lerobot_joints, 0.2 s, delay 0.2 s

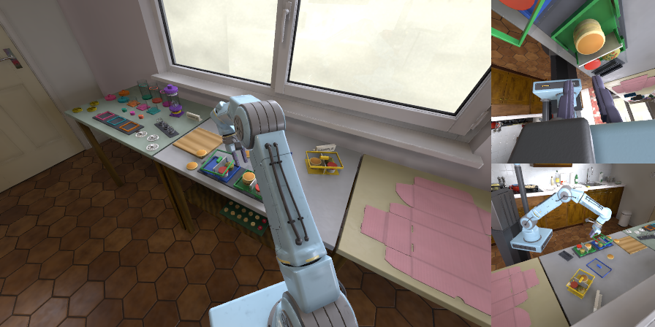R joints -1 47 3 72 -42 107 -44, 597 2 930, -45 -14 -88, 27 -96 1, 27. Torso joints 468. Base. Head -18 42. Camera 19 159 1462, 71 -23 -67, -31 -95 0
{"j1.pos": -1.3, "j2.pos": 47.3, "j3.pos": 2.5, "j4.pos": 72.4, "j5.pos": -42.2, "j6.pos": 106.6, "j7.pos": -43.6, "grip.pos": 37, "t1.pos": 467.8, "forward.pos": 0.0, "left.pos": 0.0, "turn_left.pos": 0.0, "pan.pos": -18.0, "tilt.pos": 42.0}

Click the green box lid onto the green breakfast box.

{"j1.pos": -1.8, "j2.pos": 47.8, "j3.pos": 0.6, "j4.pos": 66.6, "j5.pos": -26.8, "j6.pos": 97.0, "j7.pos": -17.8, "grip.pos": 37, "t1.pos": 467.9, "forward.pos": -0.1, "left.pos": -0.1, "turn_left.pos": 0.0, "pan.pos": -18.0, "tilt.pos": 42.0}
